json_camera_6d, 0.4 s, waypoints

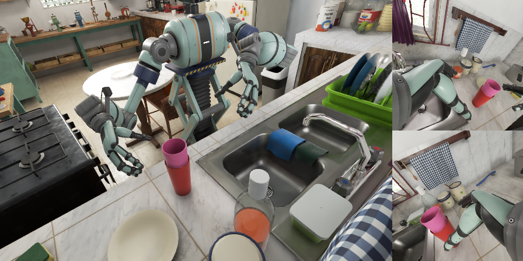R -147 60 573, 88 40 26, -4 61 -79, 96, tips 15 -12 123, 21 106 124, 4 106 125, -13 107 122. L 99 -86 617, -61 78 14, -49 -51 70, 96, tips 15 12 123, 21 -106 124, 4 -106 125, -13 -107 122. Camera 1469, -9 -79 -61
{"right": {"position": [-0.147, 0.060, 0.573], "rotation": [0.474, -0.687, -0.551, -0.040, 0.609, -0.792], "gripper": 0.096, "thumb": [0.015, -0.012, 0.123], "index": [0.021, 0.106, 0.124], "middle": [0.004, 0.106, 0.125], "ring": [-0.013, 0.107, 0.122]}, "left": {"position": [0.099, -0.086, 0.617], "rotation": [-0.621, -0.358, -0.697, -0.493, -0.513, 0.703], "gripper": 0.096, "thumb": [0.015, 0.012, 0.123], "index": [0.021, -0.106, 0.124], "middle": [0.004, -0.106, 0.125], "ring": [-0.013, -0.107, 0.122]}}

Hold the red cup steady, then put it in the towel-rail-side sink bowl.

{"right": {"position": [-0.147, 0.090, 0.583], "rotation": [0.485, -0.703, -0.520, 0.041, 0.613, -0.789], "gripper": 0.096, "thumb": [0.015, -0.012, 0.123], "index": [0.021, 0.106, 0.124], "middle": [0.004, 0.106, 0.125], "ring": [-0.013, 0.107, 0.122]}, "left": {"position": [0.078, -0.057, 0.604], "rotation": [-0.674, -0.357, -0.647, -0.435, -0.516, 0.738], "gripper": 0.096, "thumb": [0.015, 0.012, 0.123], "index": [0.021, -0.106, 0.124], "middle": [0.004, -0.106, 0.125], "ring": [-0.013, -0.107, 0.122]}}
